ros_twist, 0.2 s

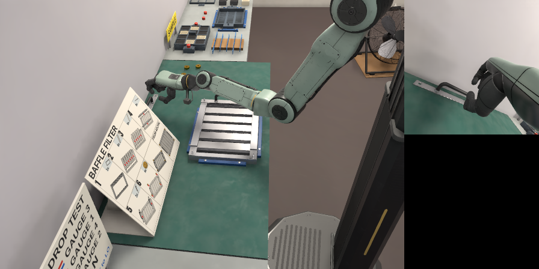R 771 -208 82, 57 -8 -81, 81 -11 58, 11, tips 22 35 129, 23 78 131, 8 52 89, -13 49 80. Base. Camera 197 909 976, 24 -70 -67, -96 -27 -6

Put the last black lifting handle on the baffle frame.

twist: {linear: {x: 0.083, y: 0.022, z: -0.035}, angular: {x: -0.01, y: -0.10, z: 0.33}}
gripper: {position: 0.011}
thumb: {thumb_x: 0.000, thumb_y: 0.000, thumb_z: 0.000}
index: {index_x: 0.000, index_y: 0.000, index_z: 0.000}
middle: {middle_x: 0.000, middle_y: 0.000, middle_z: 0.000}
ring: {ring_x: 0.000, ring_y: 0.000, ring_z: 0.000}
cmd_vel: {linear: {x: 0.000, y: 0.000}, angular: {z: 0.00}}
